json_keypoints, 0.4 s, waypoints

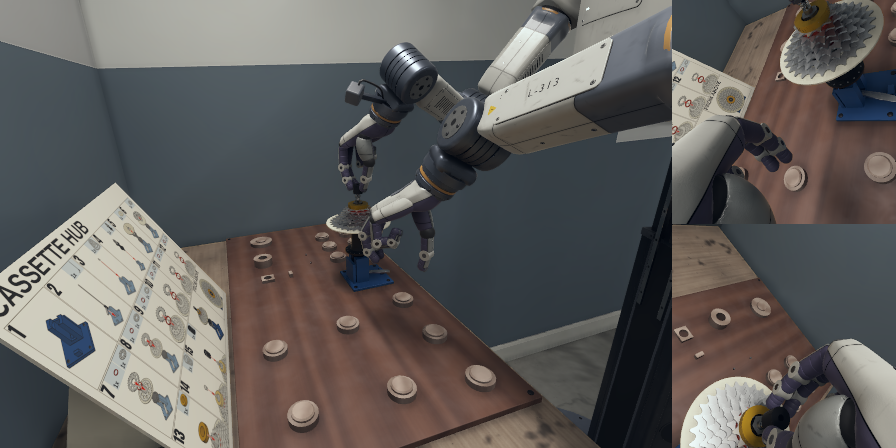R 538 15 1046, 1 -1 -100, 74 -68 2, 12, tips 15 32 124, 24 59 126, 6 60 125, -10 42 59, -22 41 54. L 462 178 963, 0 0 -100, -91 42 0, 61, tips 15 -8 124, 24 -85 125, 6 -85 125, -10 -40 66, -21 -39 60. Base. Camera 488 693 1210, 13 -93 -34, -99 -13 -5
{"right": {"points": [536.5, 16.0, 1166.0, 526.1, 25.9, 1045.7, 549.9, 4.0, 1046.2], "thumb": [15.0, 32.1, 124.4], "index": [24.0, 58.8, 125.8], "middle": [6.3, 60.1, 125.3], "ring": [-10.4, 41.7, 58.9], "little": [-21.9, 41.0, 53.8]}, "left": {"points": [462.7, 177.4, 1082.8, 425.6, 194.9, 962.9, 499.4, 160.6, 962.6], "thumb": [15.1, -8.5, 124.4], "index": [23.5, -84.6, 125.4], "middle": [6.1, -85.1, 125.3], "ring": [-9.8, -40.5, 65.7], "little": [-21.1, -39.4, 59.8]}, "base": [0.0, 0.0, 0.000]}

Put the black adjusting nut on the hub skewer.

{"right": {"points": [537.8, 15.9, 1167.2, 531.8, 22.0, 1047.0, 544.7, 6.7, 1047.3], "thumb": [15.9, 38.8, 122.7], "index": [23.1, 55.0, 124.6], "middle": [6.2, 56.7, 123.9], "ring": [-10.6, 41.7, 58.6], "little": [-21.5, 41.0, 53.8]}, "left": {"points": [462.3, 177.4, 1083.4, 425.1, 195.0, 963.6, 499.1, 160.6, 963.3], "thumb": [15.2, -7.9, 124.4], "index": [23.5, -84.8, 125.4], "middle": [6.0, -84.9, 125.6], "ring": [-9.9, -40.5, 65.0], "little": [-20.8, -39.5, 60.0]}, "base": [0.1, -0.1, 0.000]}
